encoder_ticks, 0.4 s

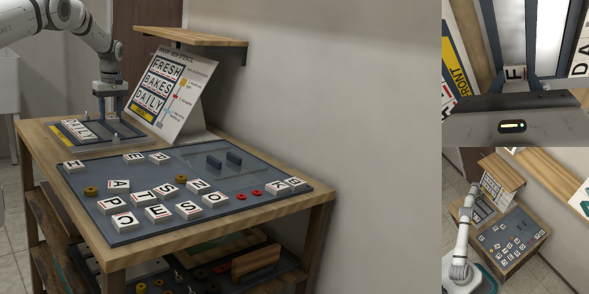R joints -42 71 46 0 64 133, 612 490 36, 0 0 -100, -100 3 0, 47. Torso joints 546. Base. Camera 72 -747 434, 61 71 -35, 78 -62 9
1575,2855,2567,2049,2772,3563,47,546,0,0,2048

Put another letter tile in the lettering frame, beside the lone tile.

1575,2855,2568,2049,2771,3563,62,546,0,0,2048
